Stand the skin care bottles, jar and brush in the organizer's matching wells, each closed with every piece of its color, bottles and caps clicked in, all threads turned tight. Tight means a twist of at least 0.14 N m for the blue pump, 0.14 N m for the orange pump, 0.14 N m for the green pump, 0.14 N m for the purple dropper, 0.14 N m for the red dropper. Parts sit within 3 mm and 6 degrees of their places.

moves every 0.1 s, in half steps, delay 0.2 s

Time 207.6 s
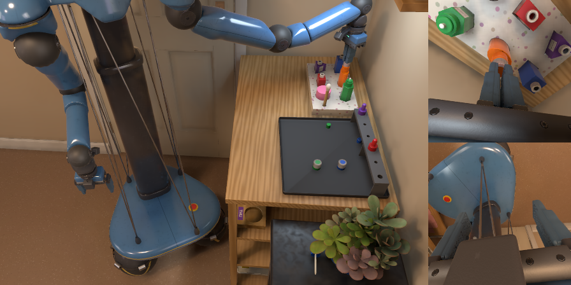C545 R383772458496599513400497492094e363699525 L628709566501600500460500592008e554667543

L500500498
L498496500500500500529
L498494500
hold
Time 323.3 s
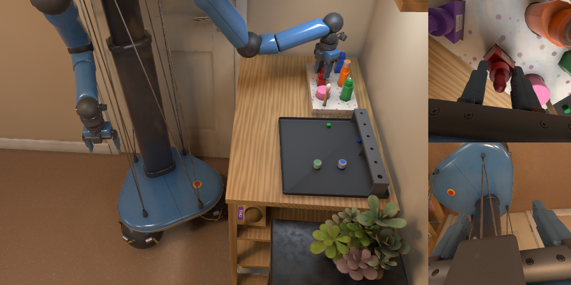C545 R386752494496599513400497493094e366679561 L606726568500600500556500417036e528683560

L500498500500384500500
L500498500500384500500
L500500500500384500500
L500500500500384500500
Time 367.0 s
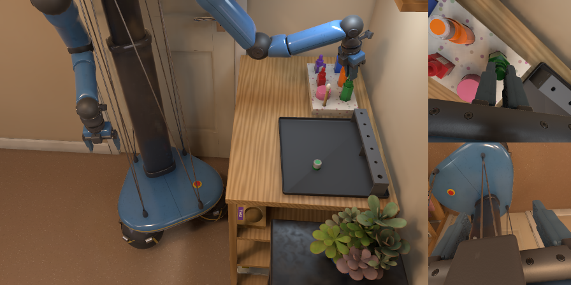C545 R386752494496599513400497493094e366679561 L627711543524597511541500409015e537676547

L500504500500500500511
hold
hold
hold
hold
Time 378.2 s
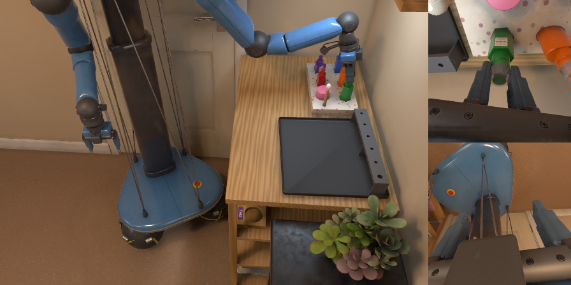C545 R386752494496599513400497493094e366679561 L627713542524597491535500594027e535678552

hold
hold
hold
hold
L500500500500500500511
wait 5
L500496500
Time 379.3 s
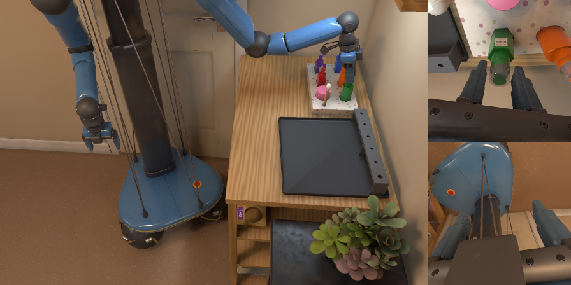C545 R386752494496599513400497493094e366679561 L627713542524597491535500594038e535678552

L500490500502500506500
L498482500505500514500
L496474500509500522500
L496472500511500528500
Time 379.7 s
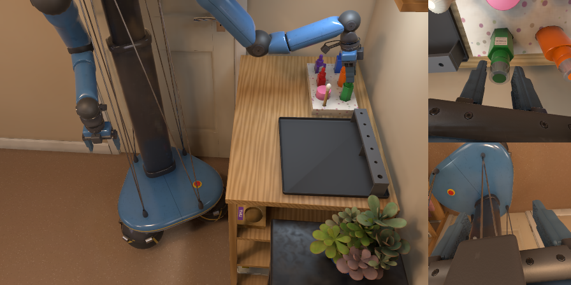C545 R386752494496599513400497493094e366679561 L627712542521597492535500594038e537677552

L498480500509500526500
L498492502507500518500
L498498502504500508500
hold
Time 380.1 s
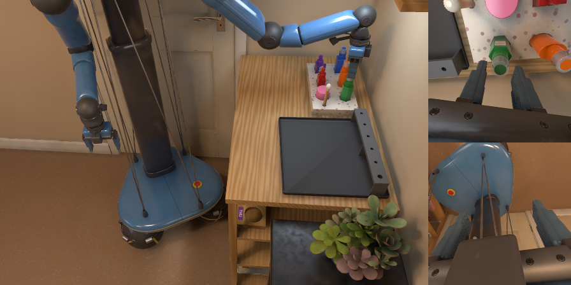C545 R386752494496599513400497493094e366679561 L626707543501600500535500594038e548666549

hold
L500498500500500500471
hold
hold
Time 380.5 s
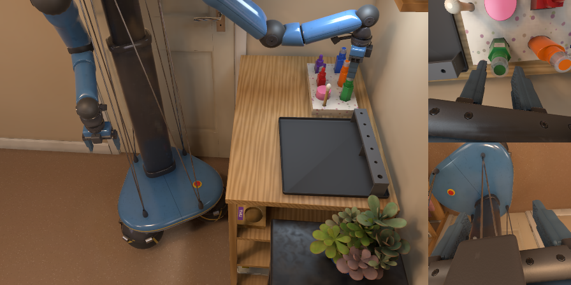C545 R386752494496599513400497493094e366679561 L626707543500600500535500594038e548666549

hold
hold
hold
L500502500
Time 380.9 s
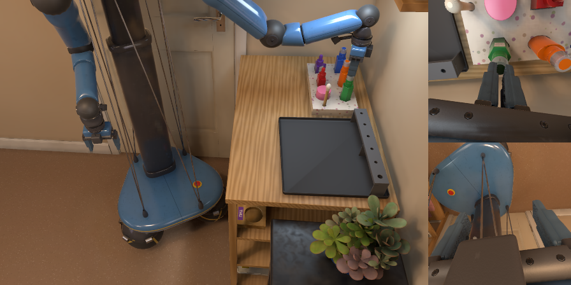C545 R386752494496599513400497493094e366679561 L626707543500600500535500594007e548666549

L500508500
L500514500
L500520500
L498526500500500502500
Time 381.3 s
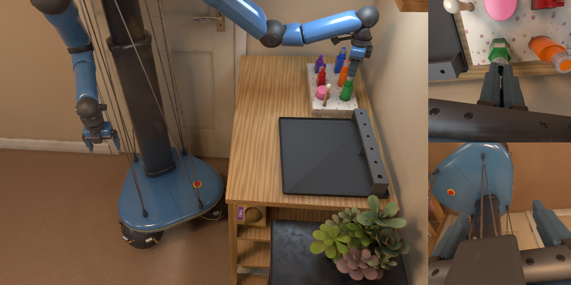C545 R386752494496599513400497493094e366679561 L626709543500600500535500594007e548666549

L498536500
L498544500
L500546500
hold
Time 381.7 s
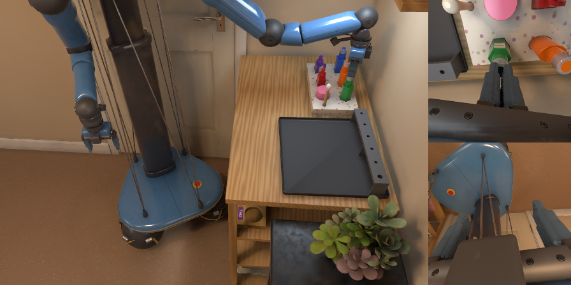C545 R385752494497599513400498493094e366679561 L626709542501600500535499594007e548665549

hold
L498532502
L498522502
L498514500
L498506500
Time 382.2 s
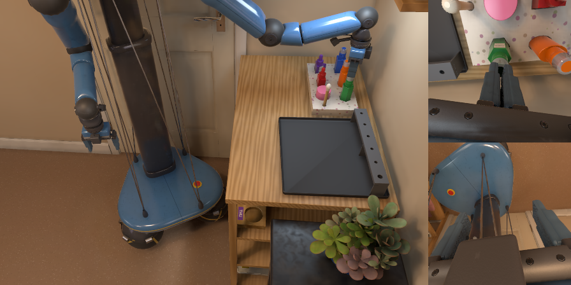C545 R386752494496599513400497493094e366679561 L626709543501600500535500594007e548665549

L498500500500500500500
L500492500
L498478500500500498500
L494464502500500494516
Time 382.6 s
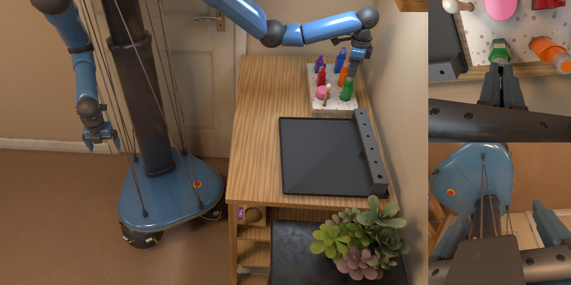C545 R386752494496599513400497493094e366679561 L626709543500600500535500594007e548666549

L478460501499500488500
L464458502499500480540
L452458504499500472540
L446460504498500464540
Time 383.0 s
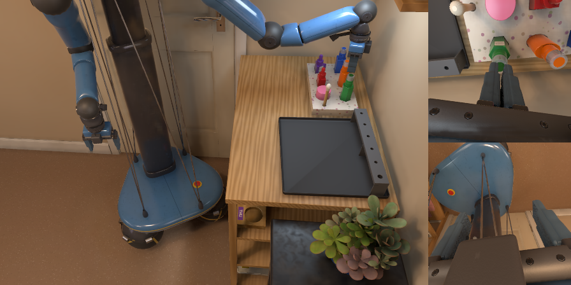C545 R386752494496599513400497493094e366679561 L623701543507600500535498594010e542672549

L438462505496500458540
L432460505496500456540
L428462505498500458540
L432466505498500464531
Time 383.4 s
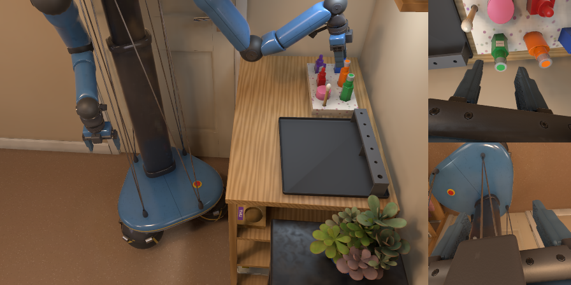C545 R386752494496599513400497493094e366679561 L610692544536593497533490594056e522686551

L446474504499502476500
L464484502499500488500
L484494501
L498500500500500500500
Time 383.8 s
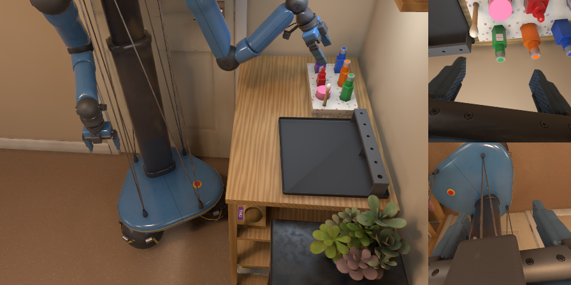C545 R386752494496599513400497493094e366679561 L597685545556583496531484594094e508692552

hold
L500500500
hold
hold
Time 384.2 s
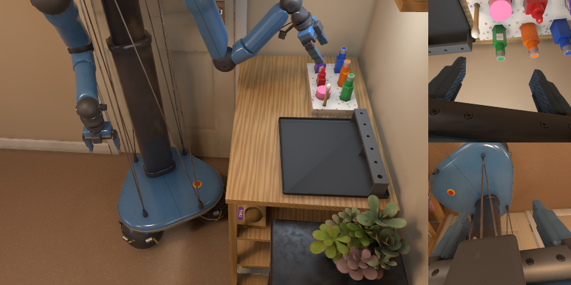C545 R386752494496599513400497493094e366679561 L596685545557582495530484594094e506693553

hold
hold
hold
hold
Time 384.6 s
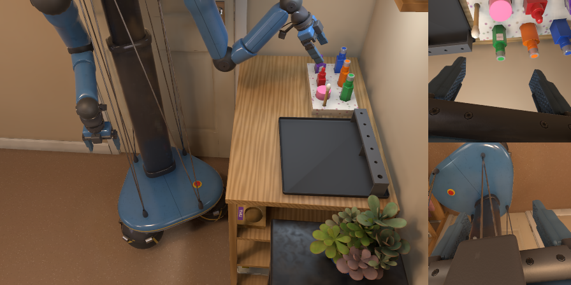C545 R386752494496599513400497493094e366679561 L595684545557582495530484594094e506693553

hold
hold
hold
hold
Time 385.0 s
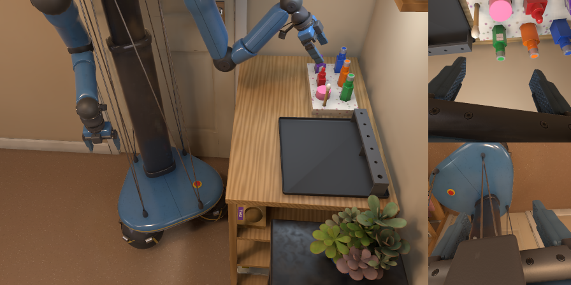C545 R386752494496599513400497493094e366679561 L595685545557582495530484594094e506693553

hold
hold
hold
hold
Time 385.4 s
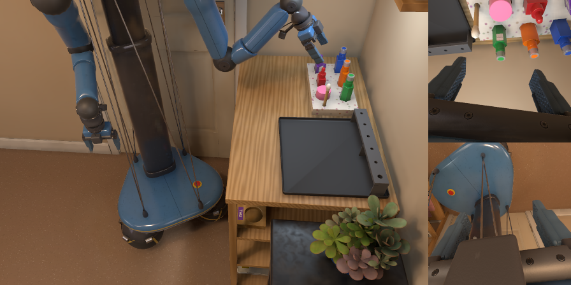C545 R386752494496599513400497493094e366679561 L595685545557582495530484594094e506693553

done
